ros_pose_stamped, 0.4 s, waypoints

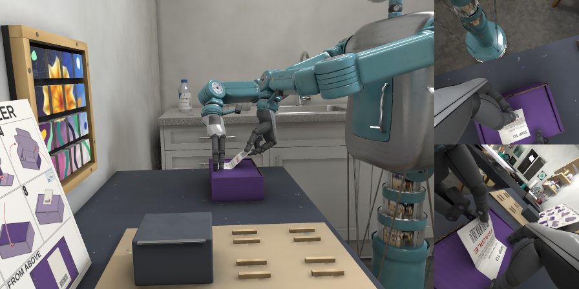R 601 -13 79, 1 2 -100, 14 99 2, 96, tips 15 -11 123, 21 105 124, 4 105 126. L 512 4 109, 78 32 -53, 53 9 84, 0, tips 15 -40 123, 17 -50 125, 6 -45 63. Base. Camera 782 998 322, -17 -97 -18, -98 18 -2
right_pose: {position: {x: 0.6013, y: -0.0125, z: 0.0787}, orientation: {x: 0.072, y: 0.997, z: 0.012, w: 0.005}}
right_gripper: {position: 0.0960}
right_thumb: {thumb_x: 0.0155, thumb_y: -0.0114, thumb_z: 0.1230}
right_index: {index_x: 0.0210, index_y: 0.1051, index_z: 0.1244}
right_middle: {middle_x: 0.0041, middle_y: 0.1052, middle_z: 0.1259}
left_pose: {position: {x: 0.5115, y: 0.0042, z: 0.1086}, orientation: {x: 0.529, y: 0.696, z: 0.418, w: 0.245}}
left_gripper: {position: 0.0000}
left_thumb: {thumb_x: 0.0151, thumb_y: -0.0398, thumb_z: 0.1235}
left_index: {index_x: 0.0169, index_y: -0.0502, index_z: 0.1245}
left_middle: {middle_x: 0.0064, middle_y: -0.0449, middle_z: 0.0630}
base: {forward: 0.0000, left: 0.0000, turn_left: 0.000}

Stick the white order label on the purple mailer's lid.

right_pose: {position: {x: 0.6002, y: -0.0130, z: 0.0712}, orientation: {x: 0.073, y: 0.997, z: -0.001, w: 0.000}}
right_thumb: {thumb_x: 0.0157, thumb_y: -0.0113, thumb_z: 0.1230}
right_index: {index_x: 0.0209, index_y: 0.1050, index_z: 0.1244}
right_middle: {middle_x: 0.0031, middle_y: 0.1092, middle_z: 0.1262}
left_pose: {position: {x: 0.5196, y: 0.0037, z: 0.1247}, orientation: {x: 0.530, y: 0.697, z: 0.417, w: 0.245}}
left_thumb: {thumb_x: 0.0162, thumb_y: -0.0507, thumb_z: 0.1194}
left_index: {index_x: 0.0186, index_y: -0.0399, index_z: 0.1202}
left_middle: {middle_x: 0.0064, middle_y: -0.0450, middle_z: 0.0630}
base: {forward: 0.0000, left: 0.0001, turn_left: 0.000}
